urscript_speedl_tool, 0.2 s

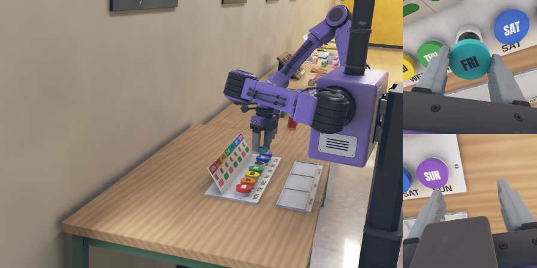R 326 566 2073, 0 100 -1, 25 0 97, 70. L 261 572 1887, 0 100 0, 75 0 66, 50. Base. Camera 660, 2 27 96, 100 -6 0

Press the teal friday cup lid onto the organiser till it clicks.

speedl(in_tool([0.000, 0.000, 0.000, 0.00, 0.00, 0.00]), a=5) # right
rq_move(64) # right
speedl(in_tool([0.002, -0.001, 0.012, 0.00, 0.00, 0.00]), a=5) # left
rq_move(154) # left
set_base([0.000, 0.000, 0.00])
